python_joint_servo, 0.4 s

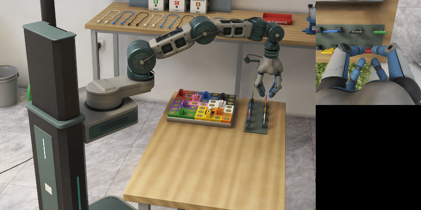R joints 12 24 59 41 0 80 -26, 648 -354 877, 0 0 -100, 98 -19 0, 30, tips 0 -24 157, 25 0 157, 0 25 157, -24 0 157. Torso joints 539. Base. Camera -1010 -1463 1740, 61 66 -43, 73 -68 1
arm.servo_j([0.215, 0.426, 1.029, 0.723, 0.006, 1.390, -0.460])
arm.gripper.move(0.030)
arm.move_thumb(0.000, -0.024, 0.157)
arm.move_index(0.025, 0.000, 0.157)
arm.move_middle(0.000, 0.025, 0.157)
arm.move_ring(-0.024, 0.000, 0.157)
torso.move(0.539)
base.move(0.000, 0.000, 0.000)

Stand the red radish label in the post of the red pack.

arm.servo_j([0.207, 0.439, 1.041, 0.742, 0.000, 1.356, -0.460])
arm.gripper.move(0.022)
arm.move_thumb(0.000, -0.019, 0.157)
arm.move_index(0.020, 0.000, 0.157)
arm.move_middle(0.000, 0.021, 0.157)
arm.move_ring(-0.020, 0.000, 0.157)
